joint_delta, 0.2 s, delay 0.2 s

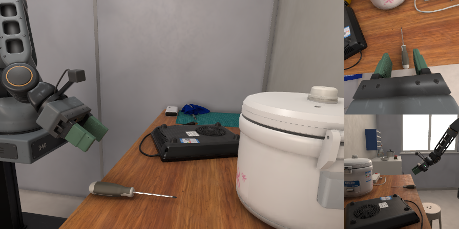R joints 43 18 129 106 36 41, 465 -237 140, 81 1 -58, 1 -100 0, 52. Torso joints 407. Camera 700 -672 313, -14 96 -24, 99 15 4

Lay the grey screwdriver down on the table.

done
